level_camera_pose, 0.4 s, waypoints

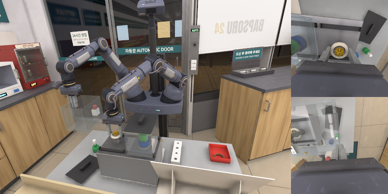R -438 363 854, 1 100 0, -97 1 26, 4. L -201 505 751, 0 100 -1, -97 0 26, 57. Base. Camera 1460, -3 37 93, 100 7 0
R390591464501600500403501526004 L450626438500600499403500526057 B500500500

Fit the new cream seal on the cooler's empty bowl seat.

R390590463502600500403502526000 L450629438500600500403500525046
